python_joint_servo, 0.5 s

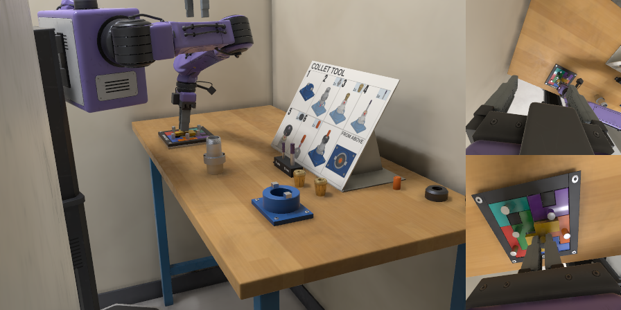R joints 91 4 70 94 -59 -81 -54, 363 81 911, -13 3 -99, -27 -96 0, 12. L joints 158 6 8 75 22 -100 37, 541 240 1272, 0 0 -100, 0 -100 0, 94. Torso joints 819. Base. Camera -405 -1316 1333, 54 78 -32, 81 -58 -4
right.servo_j([1.594, 0.075, 1.224, 1.648, -1.026, -1.414, -0.943])
right.gripper.move(0.012)
left.servo_j([2.754, 0.101, 0.139, 1.314, 0.390, -1.747, 0.649])
left.gripper.move(0.094)
torso.move(0.819)
base.move(0.000, 0.000, 0.000)

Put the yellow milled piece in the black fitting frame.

right.servo_j([1.580, 0.068, 1.213, 1.635, -1.042, -1.401, -0.952])
right.gripper.move(0.000)
left.servo_j([2.754, 0.101, 0.139, 1.314, 0.391, -1.748, 0.649])
